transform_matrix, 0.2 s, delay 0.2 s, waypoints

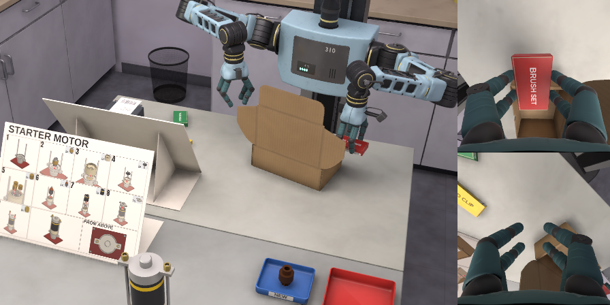R 423 -175 160, 1 8 -100, -67 74 6, 30, tips 19 -23 131, 19 23 131, -19 23 131, -19 -23 131. L 463 214 136, 0 1 -100, 99 -11 0, 49, tips 19 31 131, 19 -35 131, -19 -34 131, -19 32 131. Base. Camera 2009 495 1124, -76 -33 -56, -42 91 3
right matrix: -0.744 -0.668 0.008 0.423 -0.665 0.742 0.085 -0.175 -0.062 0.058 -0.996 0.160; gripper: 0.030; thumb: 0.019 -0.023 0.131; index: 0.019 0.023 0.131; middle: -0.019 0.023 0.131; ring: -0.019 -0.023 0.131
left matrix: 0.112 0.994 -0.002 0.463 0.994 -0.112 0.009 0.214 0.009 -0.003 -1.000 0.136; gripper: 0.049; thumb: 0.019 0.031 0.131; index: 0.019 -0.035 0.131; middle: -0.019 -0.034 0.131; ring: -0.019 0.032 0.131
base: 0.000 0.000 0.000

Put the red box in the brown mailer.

right matrix: -0.744 -0.668 0.007 0.423 -0.665 0.742 0.085 -0.175 -0.062 0.059 -0.996 0.159
left matrix: 0.074 0.997 0.004 0.456 0.997 -0.074 -0.002 0.093 -0.002 0.005 -1.000 0.126; gripper: 0.034; thumb: 0.019 0.014 0.127; index: 0.019 -0.008 0.124; middle: -0.019 -0.008 0.124; ring: -0.019 0.006 0.124
base: 0.000 0.000 0.001
